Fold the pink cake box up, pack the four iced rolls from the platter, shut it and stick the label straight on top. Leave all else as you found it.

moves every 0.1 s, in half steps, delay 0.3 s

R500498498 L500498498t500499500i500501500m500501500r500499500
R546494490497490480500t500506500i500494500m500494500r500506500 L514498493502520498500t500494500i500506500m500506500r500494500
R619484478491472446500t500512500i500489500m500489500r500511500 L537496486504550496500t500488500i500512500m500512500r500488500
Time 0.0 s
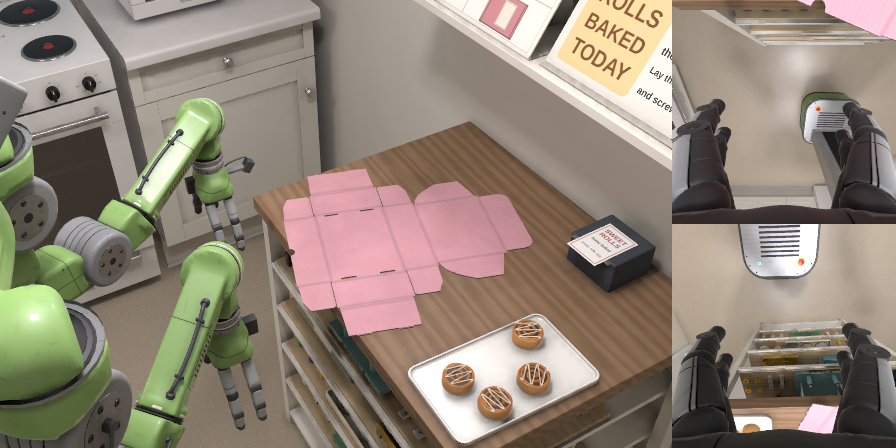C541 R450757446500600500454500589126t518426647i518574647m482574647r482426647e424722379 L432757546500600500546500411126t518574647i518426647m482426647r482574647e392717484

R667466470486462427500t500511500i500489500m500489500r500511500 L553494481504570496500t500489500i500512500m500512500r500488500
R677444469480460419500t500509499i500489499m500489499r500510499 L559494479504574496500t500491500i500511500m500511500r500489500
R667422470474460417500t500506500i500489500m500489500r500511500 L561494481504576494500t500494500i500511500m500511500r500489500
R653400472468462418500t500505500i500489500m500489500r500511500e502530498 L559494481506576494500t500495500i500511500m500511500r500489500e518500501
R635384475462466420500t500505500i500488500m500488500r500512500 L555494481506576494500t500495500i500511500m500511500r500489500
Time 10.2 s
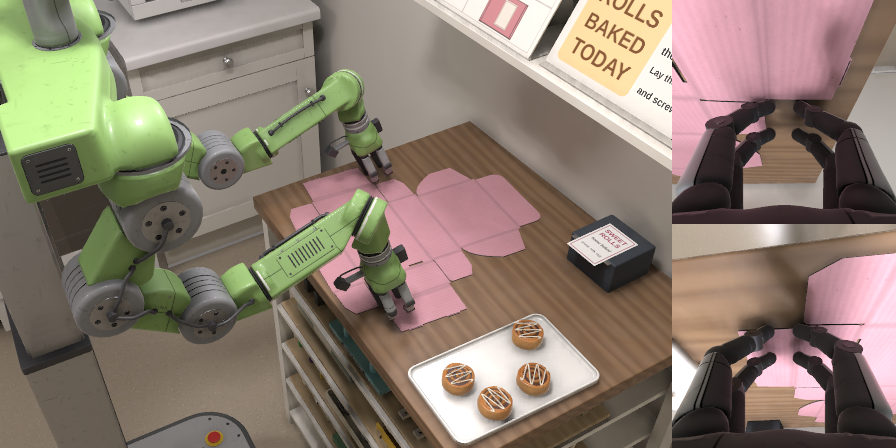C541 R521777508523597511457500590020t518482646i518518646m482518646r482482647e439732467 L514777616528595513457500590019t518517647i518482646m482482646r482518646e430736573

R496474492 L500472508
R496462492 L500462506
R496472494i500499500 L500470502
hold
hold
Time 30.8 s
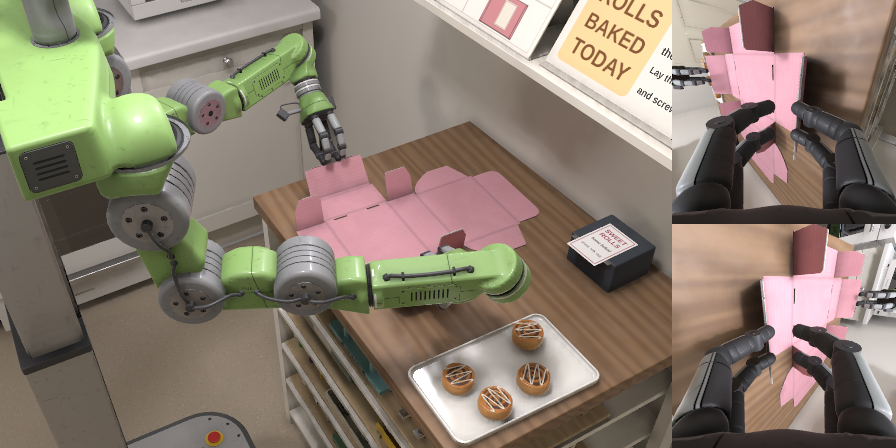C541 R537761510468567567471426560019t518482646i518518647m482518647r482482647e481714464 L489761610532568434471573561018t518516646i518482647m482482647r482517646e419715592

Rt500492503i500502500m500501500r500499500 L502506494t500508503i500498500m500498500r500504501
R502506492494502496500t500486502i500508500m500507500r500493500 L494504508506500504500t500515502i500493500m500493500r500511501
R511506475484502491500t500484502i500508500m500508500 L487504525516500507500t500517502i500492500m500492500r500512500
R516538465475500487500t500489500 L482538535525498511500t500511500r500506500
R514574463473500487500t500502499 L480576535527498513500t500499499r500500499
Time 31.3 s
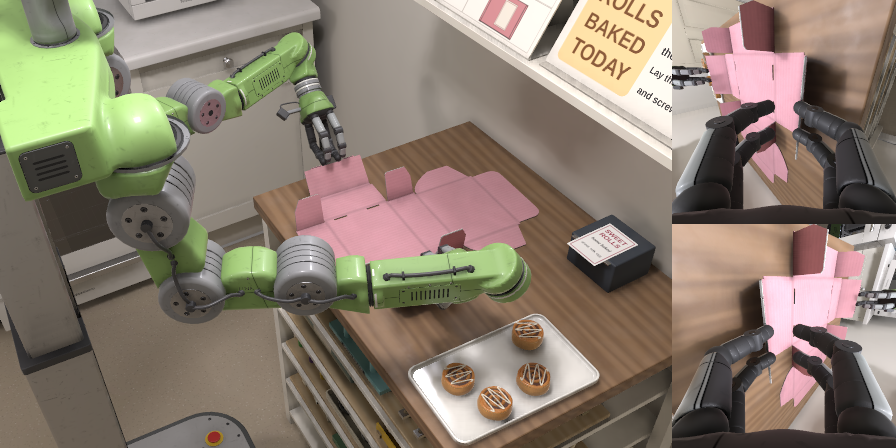C541 R538762509468569565470428562027t518477648i518520647m482520647r482480647e480714464 L488762611531570435470572563027t518523648i518480647m482480647r482522647e420715593

R503572482482500491500t500506499 L489572513518500509500t500494499
R492538508t500507499 L501536490t500493499
R485508525506500502500 L511508473496500496500
R482496531516500507500 L514496467484500491500
R485484525523500511500t500499500 L511484471477500489500
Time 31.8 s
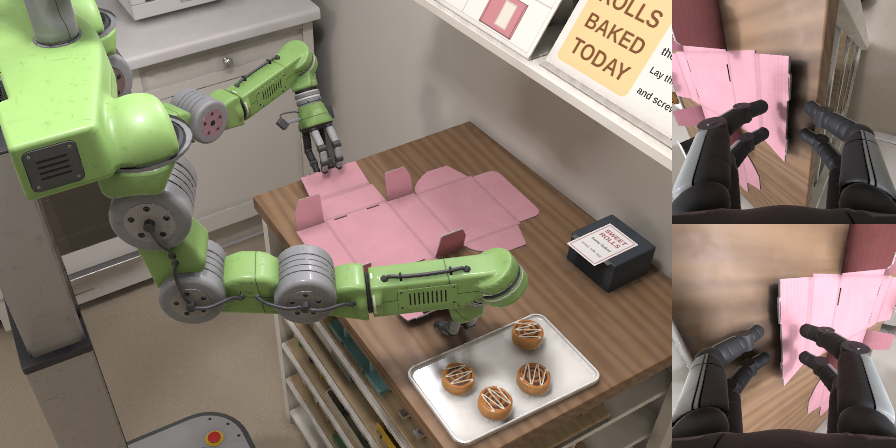C541 R540775504474581552465442573036t518474647i518526647m482526647r482475647e479720465 L486775617525581448465558574037t518527647i518474647m482474647r482527647e419721591

R491474516523500511500 L507474482477500489500
R494478506516500507500 L502478492486500493500
R496490502
L498496498
Rr500500499 L498498498
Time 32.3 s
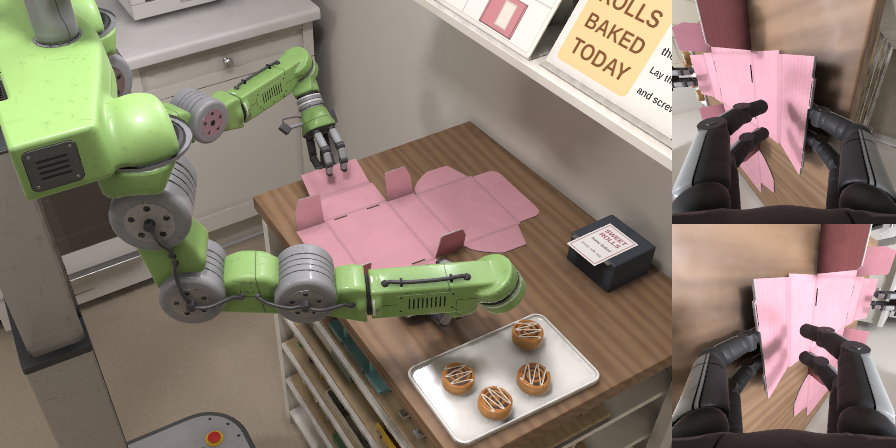C541 R537771510469570564470428563036t518474647i518526647m482526647r482474647e480719465 L489771611531570436470571563036t518526647i518474647m482474647r482527646e420720592

Rt500503500i500498500m500497500r500501499 Lt500498500i500502500m500502500r500499500
R498500496t500506500i500495500m500494500 L496502502498500498500t500494500i500505500m500505500r500495500
R498504494502502502500 L494506506496500498500
R500506494t500500499i500495500m500494500r500500501 L494506508t500500499i500505500m500505500r500495500
R500504494502500500500i500495500m500494500r500500501 L496504506t500503500i500505500m500505500r500495500
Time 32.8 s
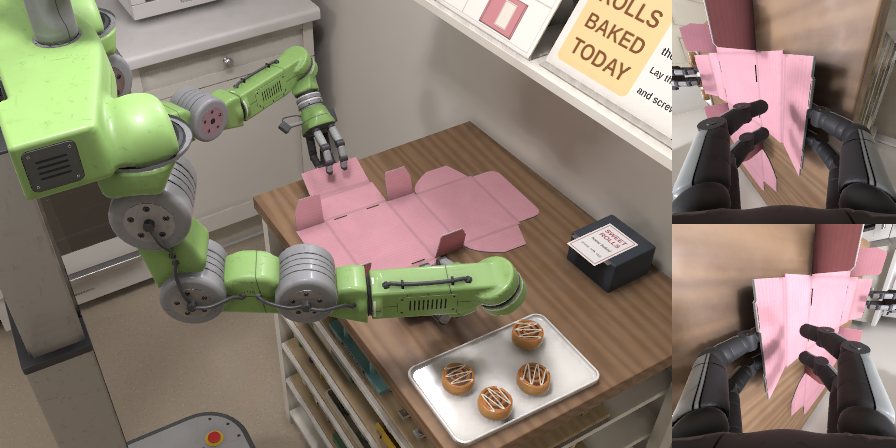C541 R537771510468569565470428562032t518476647i518524647m482524647r482475646e480719465 L489771611531569435470572563033t518524647i518476647m482476647r482525646e420720592

R500502494t500498500i500495500m500494500 L496502504t500503500i500505500m500505500r500495500
R500502494i500495500m500494500 L496502502i500506500m500506500r500495500
R500502494i500495500m500494500 L496500502i500506500m500506500r500495500
R500502494i500495500m500494500 L496500502i500506500m500506500r500495500
Ri500494500m500494500 Li500506500m500506500r500495500
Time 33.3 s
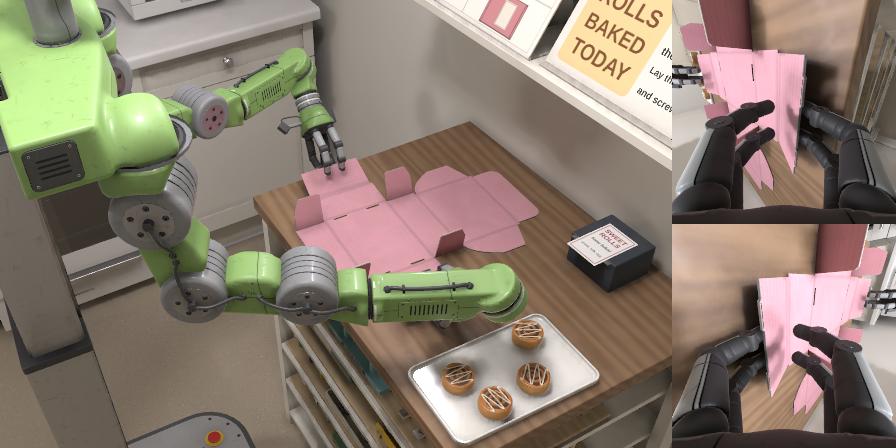C541 R538772508468568566470427561025t518476647i518517647m482515647r482475647e481720464 L488772613531568434470573562025t518524647i518483647m482483647r482518647e420720594

R498498500i500494500m500494500 Li500506500m500506500r500495500
R495488510484500491500i500494500m500494500 L503488490518500507500i500506500m500506500r500494500
R493478520461500482500i500494500 L509476480539500518500i500506500m500506500r500499500
R489470529449500477500t500505499i500495498m500494497r500507498 L515472471549500524500t500490497i500513494m500513494r500487494
R488472531449500475500t500517494i500480488m500479487r500525491 L516474469551500525500t500478492i500527483m500526483r500472484
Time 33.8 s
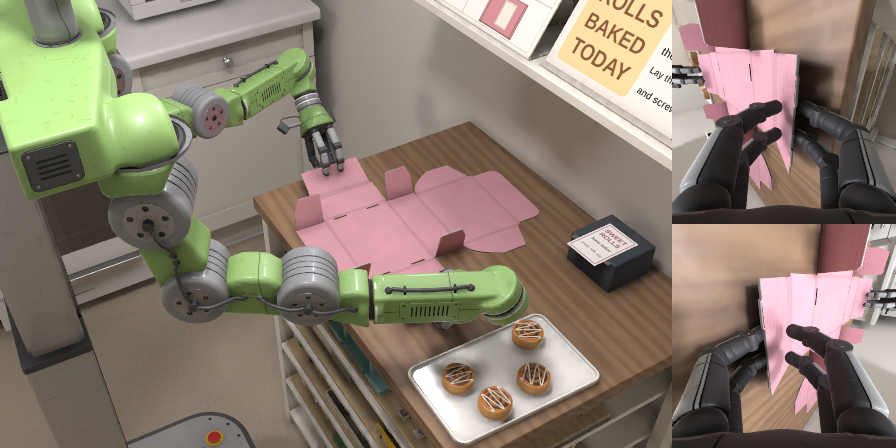C541 R538772509470572563469430565017t518476647i518509647m482507647r482475647e479720465 L488772613530572437469569565017t518524647i518492647m482492647r482512647e420720593

R488480535449500475500t500528488i500468477m500467476r500538481 L518480467553500525500t500470485i500536471m500536471r500459471
R488484539449500475500t500527486i500468474m500468474r500538478 L520484465551500525500t500478488r500459471
R492484532457498478500t500524487i500472478r500535479 L519484471543500522500t500480489
R495480526467498484500i500473479r500534480 L517480479533500516500t500481490i500532475
R497464526473498487500 L517466479527500513500
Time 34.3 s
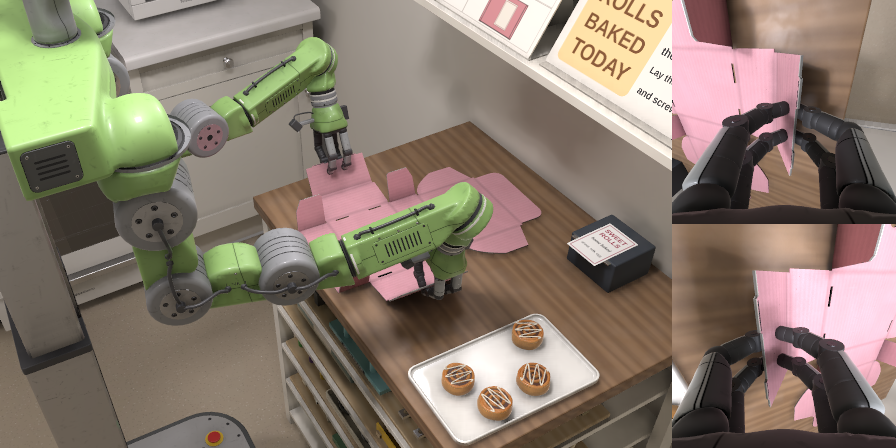C541 R536767516489597522458475587000t518485644i518498642m482497643r482485644e470718476 L492767606511597478458524587000t518512643i518499644m482499644r482511646e423720577

R496448532475500489500t500522488e506474540 L521450475523500511500
R492440540477500489500 L524440467523500511500
R488444549477498489500 L528444459523500511500
R487454553482498491500 L530456454519500511500
R487464553486498493500e505482528 L532466454514500509500e535458474
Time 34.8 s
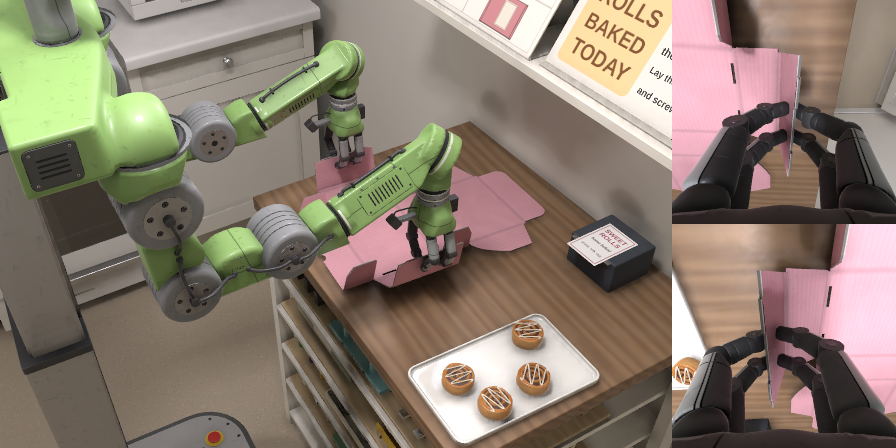C541 R535757524502600496456504590000t518485644i518498642m482497642r482485644e470713487 L497757601498600504455495589000t518512643i518499643m482499644r482511646e430714569

R485476551488498493500 L532474454512500507500e533460474
R487482551490498495500e501492526 L532482456510500503500e531468476
R506496506514500507500 L506498502486500493500e501492516
R533512446545500524500 L473512557453502476500t500482491r500461474
R546528414564500533500 L456526588434502467500
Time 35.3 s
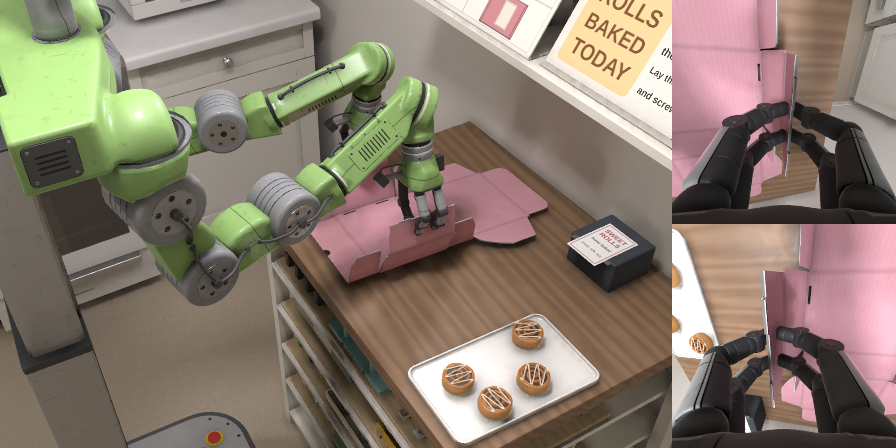C541 R533748537509598482456520587000t518486644i518498642m482497643r482485644e470706499 L506748590491598519455479587000t518512643i518499644m482498644r482510645e438704562

R544538414568500533500e543516404 L454540586434500465500
R531530440547500522500 L469532558455500476500
L487512525481500489500
R502502494 L496500504
R498498498
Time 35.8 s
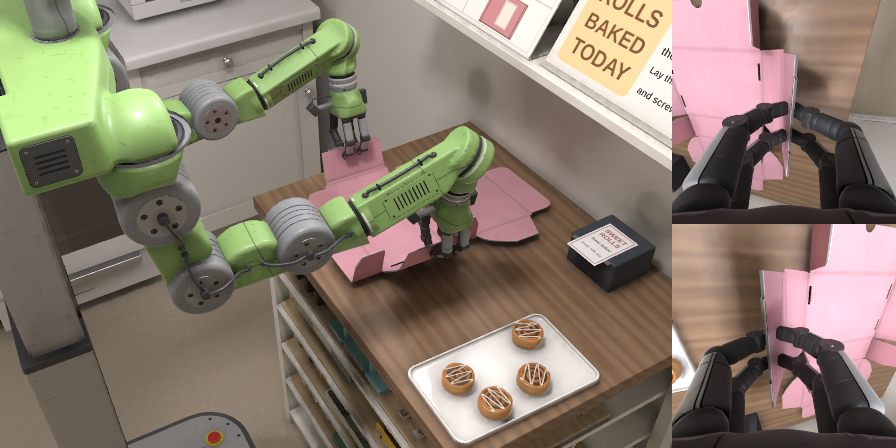C541 R542755522486595528457469585000t518486644i518498642m482497643r482485644e479710479 L499755605514595472456531584000t518512643i518499644m482498644r482511645e427709579

hold
hold
R498498498500500500500t500513494i500482488m500479486r500522490 Lt500489495i500521486m500522486r500474486
Rt500502499i500497498m500496498r500504499 Lt500498499i500504498m500504498r500495498
Rt500499500i500501500m500501500r500499500 Lt500501500i500499500m500499500r500501500
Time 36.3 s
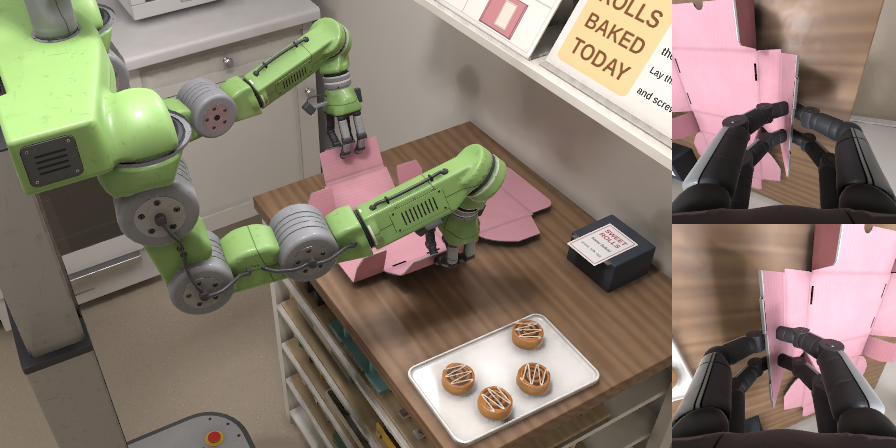C541 R542756522485595529457467584000t518485644i518498642m482497643r482485644e479710479 L499756606515594471457533584000t518512643i518499644m482498644r482511645e427709580

Rt500499500i500501500m500501500r500499500 Lt500501500i500499500m500499500r500501500
Rt500499500i500501500m500501500r500499500 Lt500502500i500499500m500499500r500501500
Rt500498500i500502500m500502500r500499500 Lt500502500i500498500m500498500r500501500
Rt500493501i500512502m500511501r500494500 Lt500508501i500490500m500489500r500507499
Rt500491501i500520503m500519502r500492501 Lt500509502i500483501m500484501r500509500
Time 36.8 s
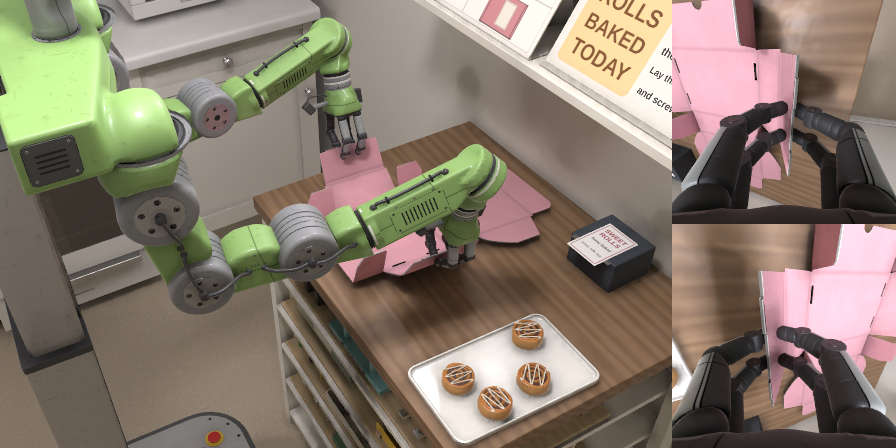C541 R542756522485595529457467584001t518483644i518500642m482500643r482482645e479710479 L499756606515595471457533584002t518514643i518496645m482496645r482513646e427709580

Rt500493501i500519503m500520502r500493501 Li500485502m500486502r500507501
Rt500497501i500513502m500514502r500495501 Lt500503502m500491502r500503501
R498494498t500501501 L498492500t500499501i500496501
R500480494t500503501i500503501m500503501 L494480504t500498501
R501468490t500502501r500503501 L492470508m500499500
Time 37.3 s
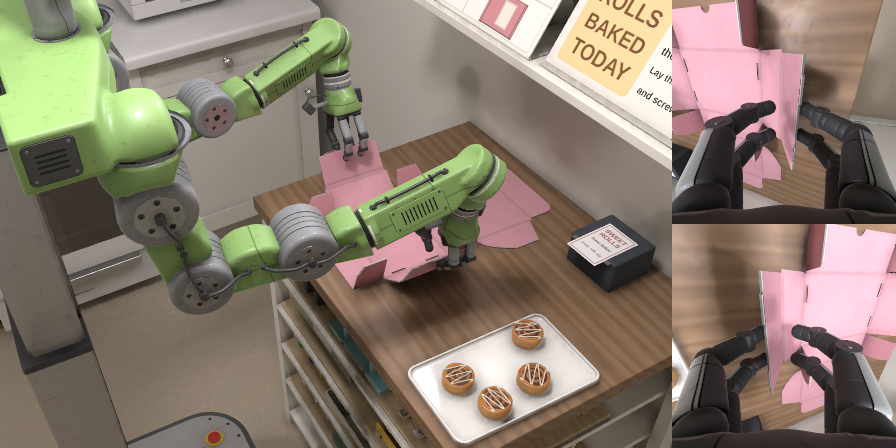C541 R542756522485595529457467584030t518474646i518520645m482520646r482474646e479710479 L499756606515595471457532584027t518524645i518480646m482481646r482522647e427709580

R503466488t500505499i500493499m500493499r500508499 L492464508i500499500
R508468494498514504500t500512496i500483494m500483494r500519495 L482466497502500498500
R519478511493548512500t500501500i500502500m500502500r500501500 L456472468506500496500
R529484523489578519500i500507502 L435478439510498495500e435528441
R531486528489590521500t500494502 L430484427512498495500e427540436
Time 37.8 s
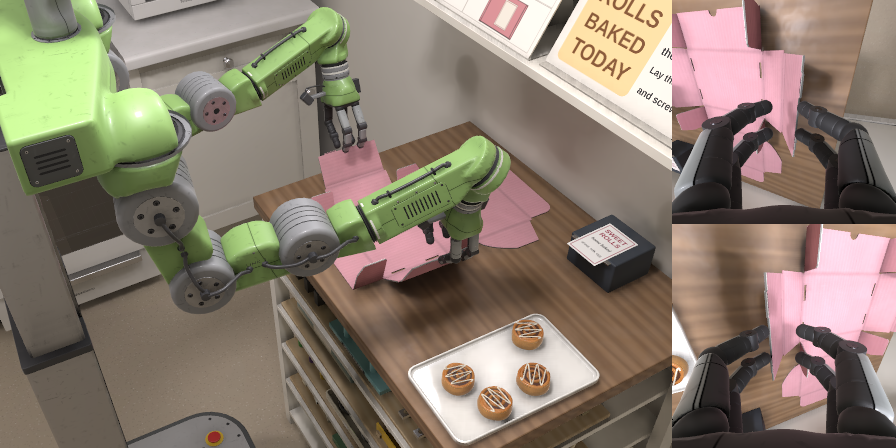C541 R543749520485594529461467586020t518480645i518516645m482516645r482481645e480705478 L497749607515595472457532584027t518522646i518479646m482479647r482522647e426705580

R531486528489592521500 L438494427512498495500
R531488528489592521500 L452510426512500495500
R534488530489594521500 L466526428512500495500
R536490530491594520500 L480542427510498495500
R534490530493594518500 L491544438508498496500
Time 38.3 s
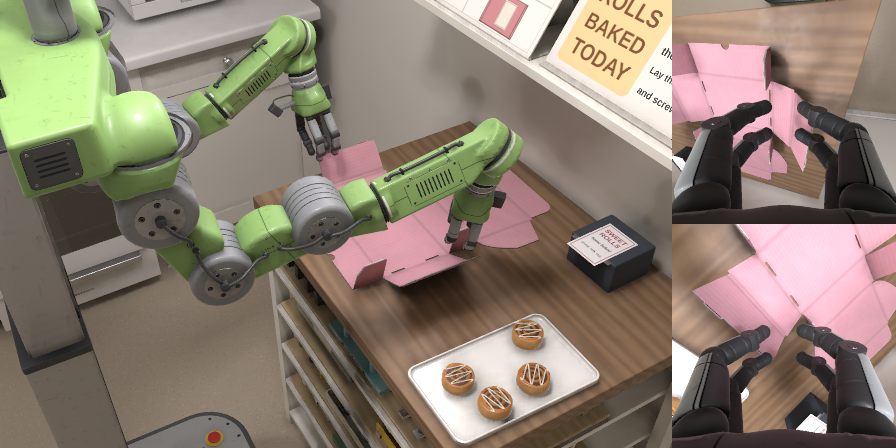C541 R552746527490595529538477589029t518477647i518522647m482523646r482477646e486696483 L482746590522596483457525587027t518522646i518478646m482479647r482522647e407714564

R525494529493592518500 L494526466
R519502529495592518500e517532521 Le504532500
R512510529495594520500e513560521 Le510524503
R503520528495594520500e503538518
R495526526497594518500e491514514 L500498498500500500500e504508502
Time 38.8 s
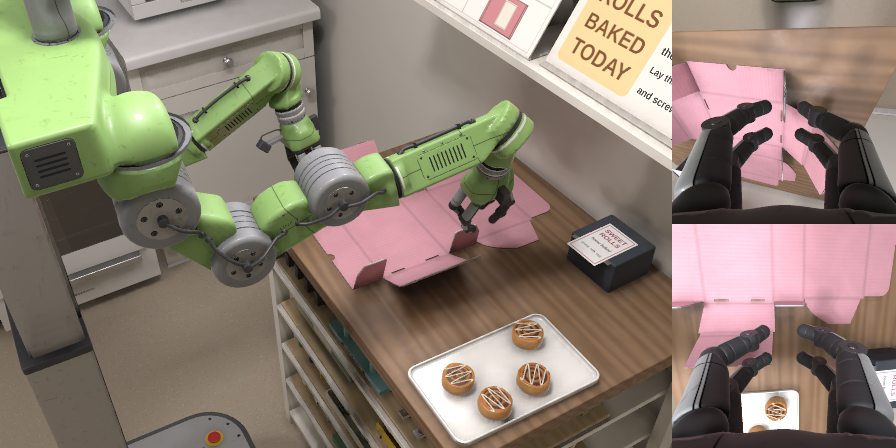C541 R561744535496596528595496530029t518477647i518523647m482523646r482477646e492691488 L479754579525596489457521588027t518522646i518478646m482479647r482522647e399723556

R487534525499594518500 L498498498e504508502
R483536523501594518500e483530511 Le504502502
R485534525501594518500
R487538525501594518500
R489530523501578516500
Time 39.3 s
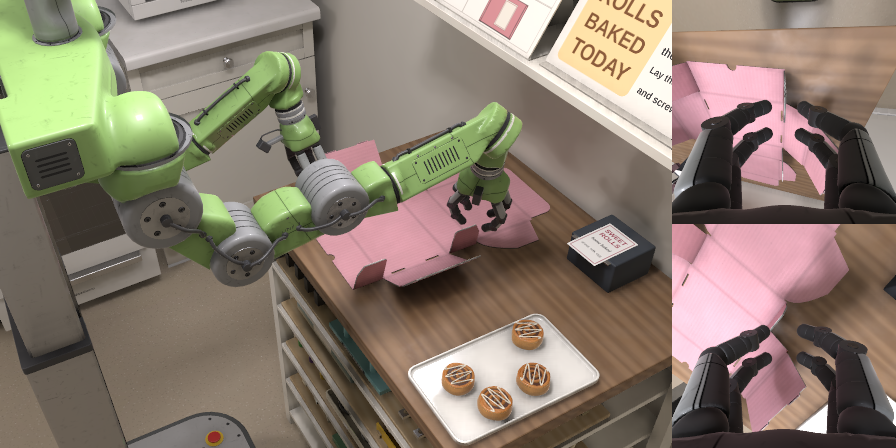C541 R560752542502596526584513447029t518477647i518523647m482523646r482477646e490699492 L480754579525596489457521588027t518522646i518478646m482479647r482522647e400725557

R493516512502544508500
hold
hold
hold
hold
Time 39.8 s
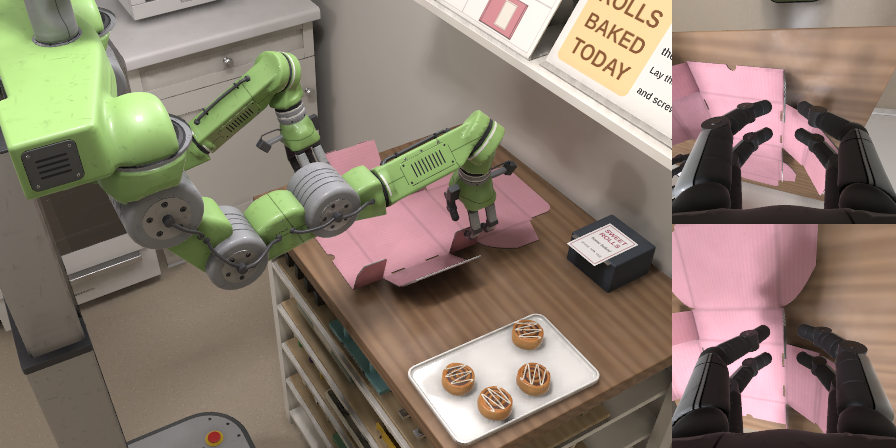C541 R558758547505597525543521412029t518477647i518523647m482523646r482477646e487701493 L480754579525596489457521588027t518522646i518478646m482479647r482522647e400725557

hold
L500500500
hold
hold
hold
R498514502t500504500i500495500m500496500r500504500 L500514498t500496500i500504500m500503500r500496500
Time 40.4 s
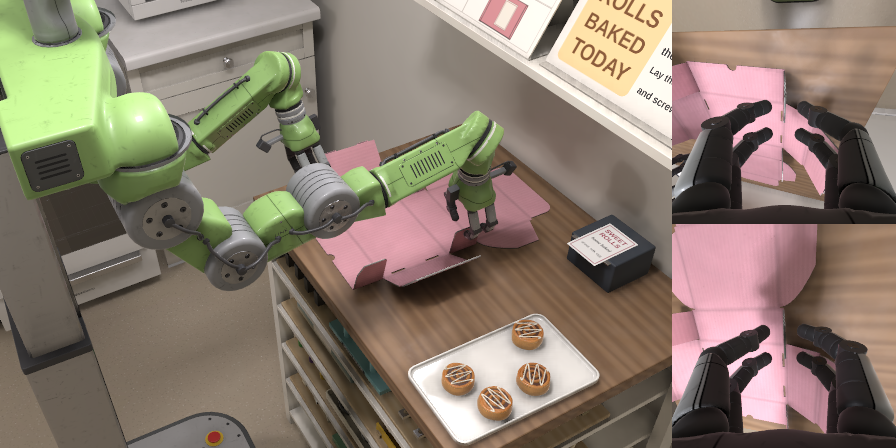C541 R558758547505597525543521412029t518477647i518523647m482523646r482477646e487701493 L480754579525596489457521588027t518522646i518478646m482479647r482522647e400725557

R498530506t500505500r500505500 L504530498498500498500t500494498i500508497m500509497r500491497
R498536508498500500500i500496500m500496500 L506538496t500499500i500501500m500502500r500498500
R499534510t500505498i500492497m500492498r500508498 L506536498t500496499i500506498m500507498r500493498
R499534510t500501500i500499500m500499500r500501500 L506534496498500498500t500489496i500515495m500515494r500485494
R498532508t500499500i500501500 L504532496t500499500i500501500m500502500r500498500
